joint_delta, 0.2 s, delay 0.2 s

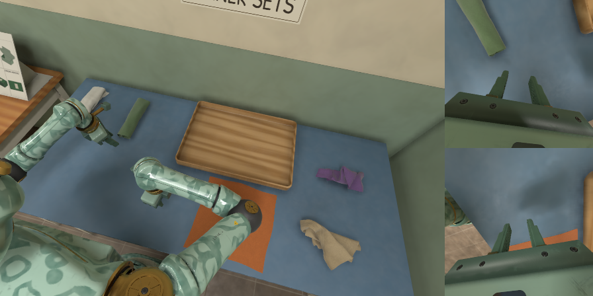R joints 70 34 -76 128 113 -127 51, 357 -111 95, 1 0 -100, 99 -13 1, 34. L joints 51 27 -36 107 96 -133 57, 524 165 119, 23 -15 -96, -61 -80 -2, 43. Torso joints 287. Base. Camera 136 -342 874, 53 8 -85, 24 -97 5

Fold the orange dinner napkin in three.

R495497487525494498501497 L500551426618624438514495 B500500500
